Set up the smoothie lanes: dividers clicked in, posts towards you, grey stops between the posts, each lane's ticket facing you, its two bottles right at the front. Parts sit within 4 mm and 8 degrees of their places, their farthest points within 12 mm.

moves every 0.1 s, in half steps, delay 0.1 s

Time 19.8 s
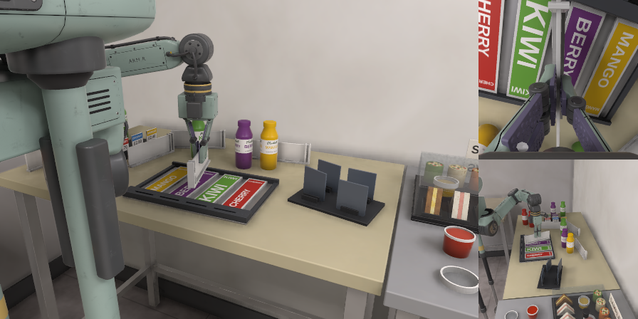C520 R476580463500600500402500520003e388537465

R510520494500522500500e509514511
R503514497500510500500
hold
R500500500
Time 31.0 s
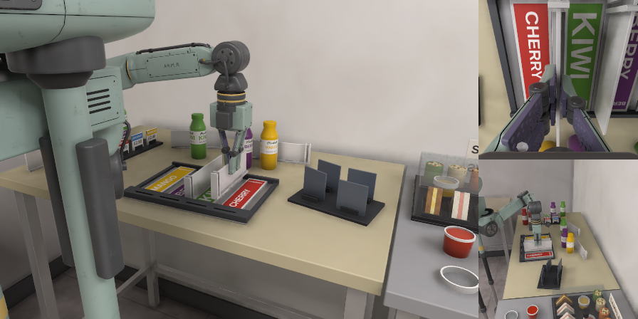C520 R495583454500600500409500541003e408538475

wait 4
R500502500
R501506502504500498500
R501510502
R501510502
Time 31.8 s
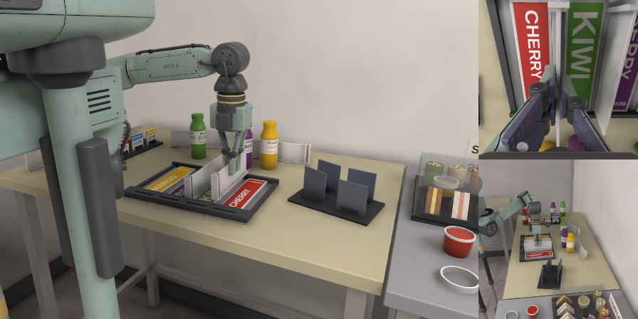C520 R495584454501600501409500541003e408538475

R500508500
R498504496
R498504496
R500506500497500503500
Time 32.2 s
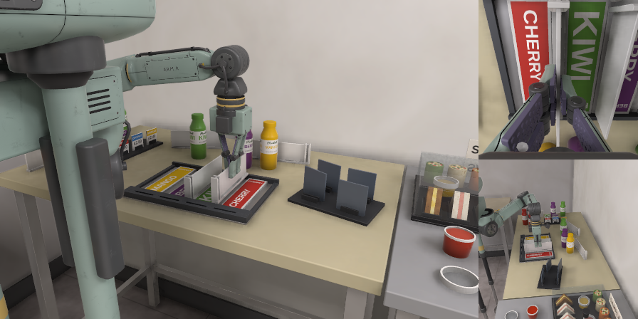C520 R495585454501600502409500541003e408539475

R502510504495500504500
R501512502
R500512500
R499512498
